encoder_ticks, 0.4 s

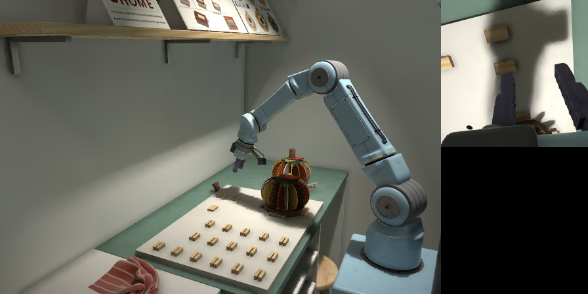R joints 23 33 8 97 -6 36 -29, 625 -156 129, 34 0 -94, 0 -100 0, 40. Torso joints 454. Base. Camera 47 1084 581, 45 -86 -26, -89 -46 0
2306,2420,2134,3154,1979,2463,1721,40,454,0,0,2048

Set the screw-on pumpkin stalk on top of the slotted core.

2327,2576,2173,3040,2032,2303,1727,40,454,0,0,2048
